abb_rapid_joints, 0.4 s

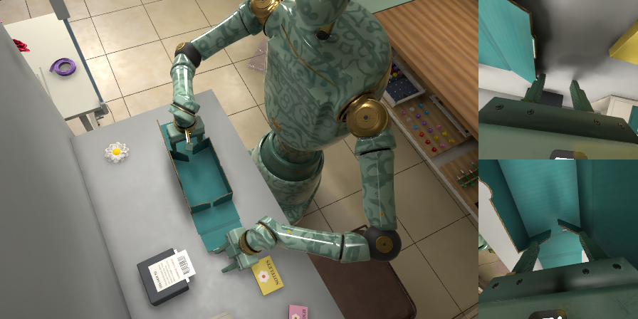R joints 63 19 -60 101 111 -141 37, 468 -78 79, 2 0 -100, 99 -11 2, 78. L joints 61 63 -75 108 58 -57 -115, 546 305 25, 56 -12 -82, 13 99 -5, 48. Torso joints 290. Base. Camera 688 478 1117, -30 -36 -88, -85 51 8
T_ROB_R: MoveAbsJ [63.4,19.4,-59.8,100.8,111.5,-140.8,36.8], vmax, fine, tool0;
T_ROB_R: g_MoveTo 77.9;
T_ROB_L: MoveAbsJ [61.3,62.9,-75.3,107.5,58.5,-57.4,-114.7], vmax, fine, tool0;
T_ROB_L: g_MoveTo 48.4;
Set_torso [290.2];
Set_base [0.0,0.0,0.0];

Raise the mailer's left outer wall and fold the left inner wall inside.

T_ROB_R: MoveAbsJ [62.0,19.1,-59.4,100.0,110.3,-140.4,35.5], vmax, fine, tool0;
T_ROB_R: g_MoveTo 78.6;
T_ROB_L: MoveAbsJ [61.4,64.4,-73.8,107.2,68.4,-47.6,-120.2], vmax, fine, tool0;
Set_base [0.2,0.0,0.0];
